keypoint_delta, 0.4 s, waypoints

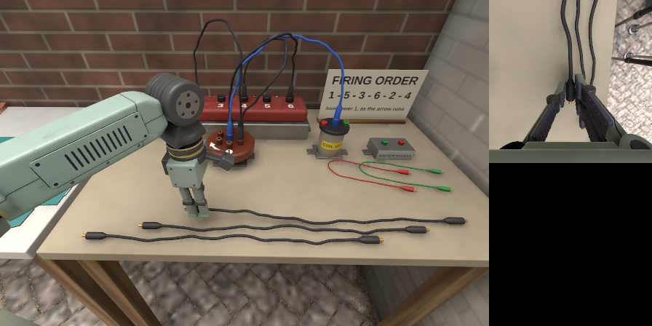R -98 408 339, 4 100 -3, -9 -3 -100, 15. Base. Camera 1308, 0 64 76, 100 0 0

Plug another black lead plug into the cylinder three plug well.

R415468539611464437606462466 B500500500
